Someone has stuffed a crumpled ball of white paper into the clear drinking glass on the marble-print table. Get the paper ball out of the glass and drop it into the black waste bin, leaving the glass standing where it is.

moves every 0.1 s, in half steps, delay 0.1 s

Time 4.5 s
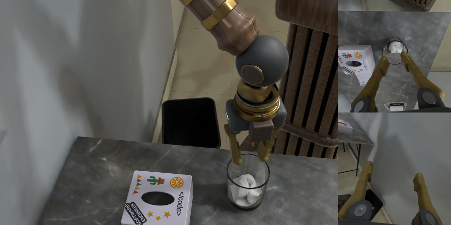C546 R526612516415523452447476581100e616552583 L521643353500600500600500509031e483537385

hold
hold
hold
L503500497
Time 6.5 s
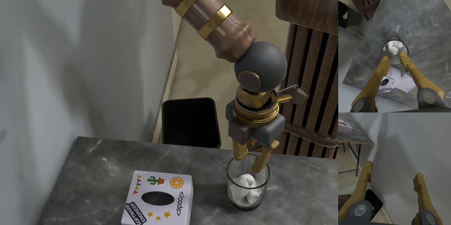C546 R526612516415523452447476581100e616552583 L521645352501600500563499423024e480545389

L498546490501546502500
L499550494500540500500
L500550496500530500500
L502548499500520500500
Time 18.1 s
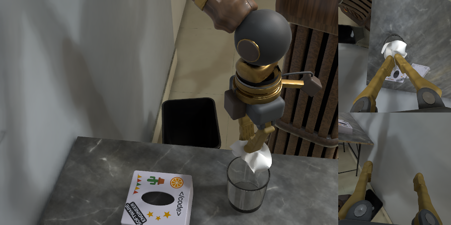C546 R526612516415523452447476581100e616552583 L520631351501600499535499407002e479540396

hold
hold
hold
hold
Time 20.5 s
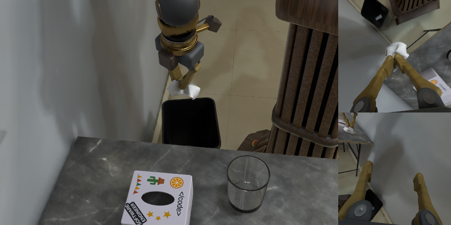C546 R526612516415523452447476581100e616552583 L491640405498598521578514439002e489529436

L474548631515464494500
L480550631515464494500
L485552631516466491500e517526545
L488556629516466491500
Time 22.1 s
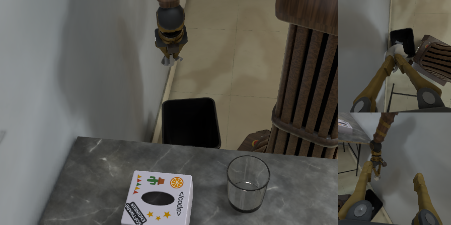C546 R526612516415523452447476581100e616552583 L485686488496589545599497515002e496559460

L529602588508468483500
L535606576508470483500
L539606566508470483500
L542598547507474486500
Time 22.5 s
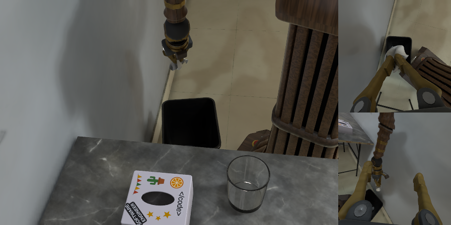C546 R526612516415523452447476581100e616552583 L489704503497588548594486532002e499578459

L542586527503476488500
L537566506502482490500
L532546493501486493500
L522524486
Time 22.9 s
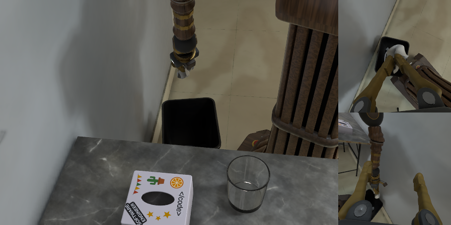C546 R526612516415523452447476581100e616552583 L494719510497587549587478543002e505598454

L520504487
hold
hold
hold
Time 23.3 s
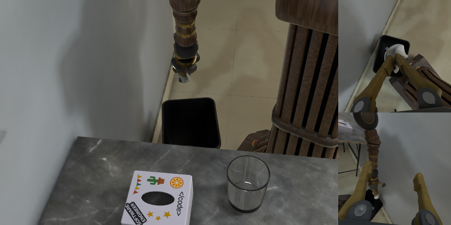C546 R526612516415523452447476581100e616552583 L494722509497587550586477545002e507604451

hold
hold
hold
L521484493
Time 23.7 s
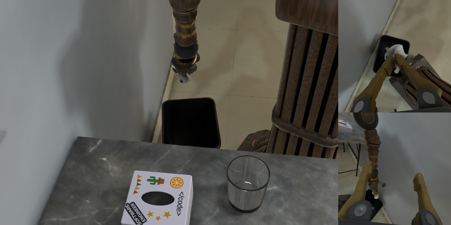C546 R526612516415523452447476581100e616552583 L494722509497587549586477545002e507604451

hold
hold
hold
hold
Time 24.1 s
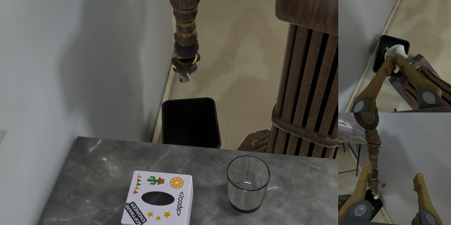C546 R526612516415523452447476581100e616552583 L495722509497587549586477545002e507603452

hold
R504500494 L517490495
R504510494e487516499 L517498495e497524482
R502522495e487530499 L518512492e497536482
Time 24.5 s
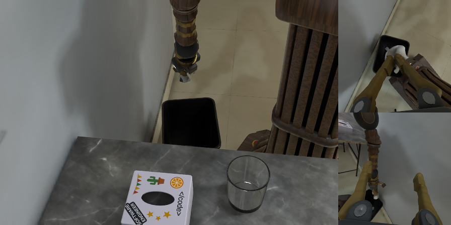C546 R526612516415523452447476581100e616552583 L495722509497587549586477545002e507604452

R503538497e488544498 L518526492e496548486
R503550497e488558498 L518540492e498564481
R502562495e487568499 L517552493e503584471
R502564495e484568498 L516552491e502586469
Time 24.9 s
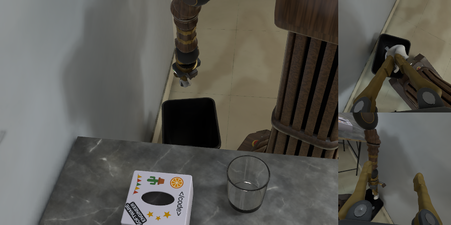C546 R526619516415523452447476581100e616557583 L495729509497587549586477545002e507610451

R502560495e486564497 L514548492e502578473
R504554494e488560498 L516540491e497566484
R505552496e488560498 L518540490e497562488
R503552497e488560498 L516538491e496560491
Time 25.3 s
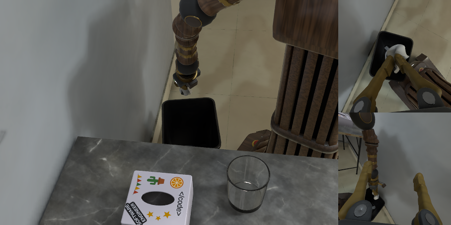C546 R526629516415523452447476581100e615568583 L495740509497587550586477545002e508622448

R503552497e488560498 L516538491e496560491
R502552495e488560498 L516538491e496558491
R502550495e488558498 L517538488e495556493
R502552495e488560498 L517538488e497558493
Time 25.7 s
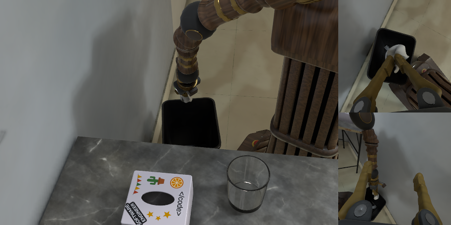C546 R526639516415523452447476581100e616577583 L495749510497587550586477545002e508632448

R502550495e488556498 L516536491e497554493
R503550497e490558498 L516536491e497556493
R503550497e490558498 L516536491e497556493
R503548497e491556499 L516534491e496552495
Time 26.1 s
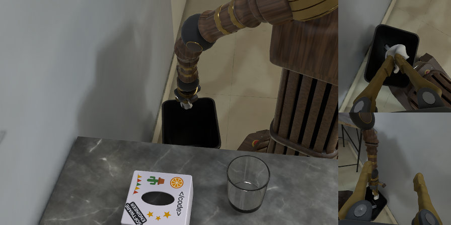C546 R526646516415523452447476581100e615586583 L495757509497587550586477545002e508640448

R503540497e493550499 L516528491e492540506
R502528495e493538499 L516516491e491526508
Le493514503
hold
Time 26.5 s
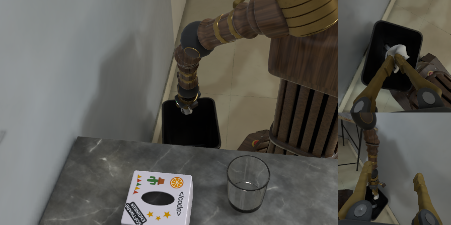C546 R526654516415523452447476581100e616593583 L495764509497587550586477545002e507647450

hold
hold
R503500497
hold
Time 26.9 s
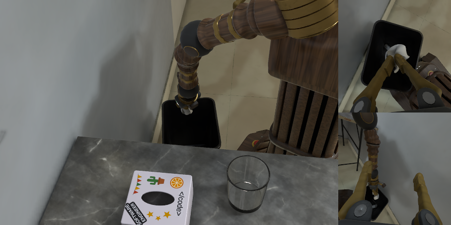C546 R526654516415523452447476581100e616594583 L495765509497587550586477545002e507647451

hold
hold
hold
hold
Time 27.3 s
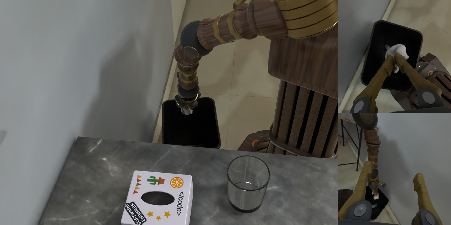C546 R526654516415523452447476581100e616594583 L495765509497587550586477545002e507647451

hold
hold
hold
hold
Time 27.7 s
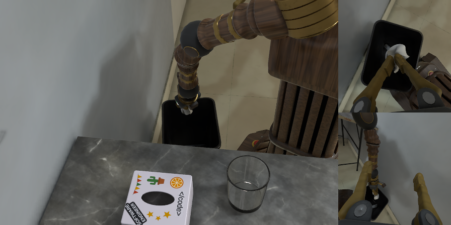C546 R526654516415523452447476581100e616594583 L495765509497587550586477545002e507647451

hold
L517488493500500500540
L516486491500500500540
L517486493500500500540
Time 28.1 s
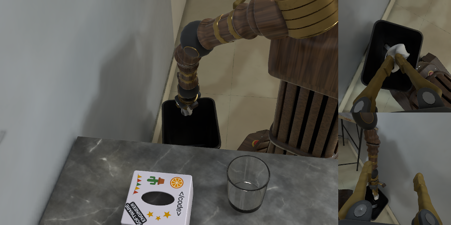C546 R526654516415523452447476581100e616594583 L495765509497587549586477545010e507647451

L515486494500500500540
L515488494500500500540
L514488492500500500522
L516488491
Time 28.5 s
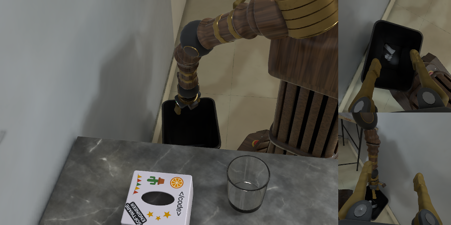C546 R526654516415523452447476581100e616594583 L495765509497587549586477545081e507647451

hold
L519484494
L517472493
L516456491501500502500
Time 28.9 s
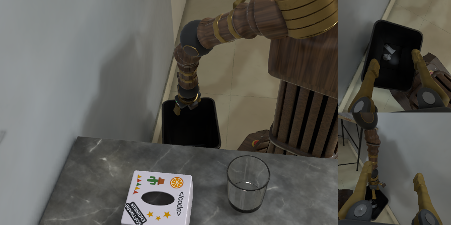C546 R526654516415523452447476581100e616594583 L495764509497587549586477545081e507646451

L513436486
L514422481501498502500
L510414478
L508418479
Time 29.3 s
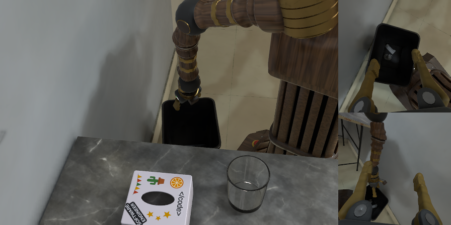C546 R526654516415523452447476581100e616594583 L495756507496587550586478546081e505635458

L505432482
L508450488
hold
L507486497
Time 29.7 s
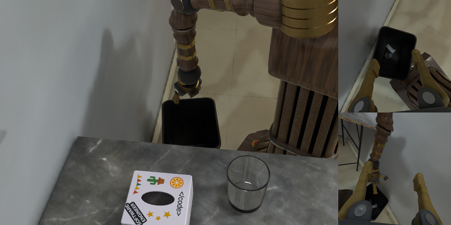C546 R526654516415523452447476581100e616594583 L495744504495587550586479546081e502622463

hold
L506496499500500500500
hold
hold
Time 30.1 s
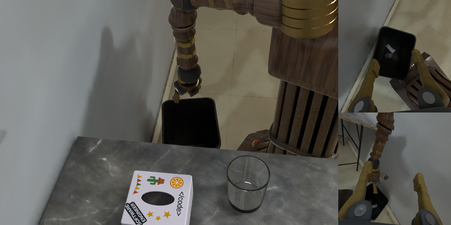C546 R526654516415523452447476581100e616594583 L495743504495587549586479546081e502620463

hold
hold
hold
hold
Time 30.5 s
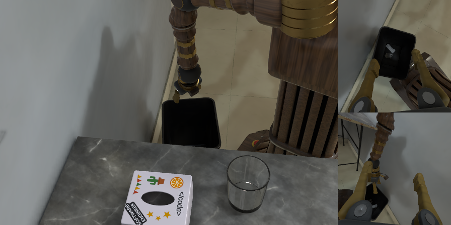C546 R526654516415523452447476581100e616594583 L495743504495587549586479546081e502620463

L506498499
hold
hold
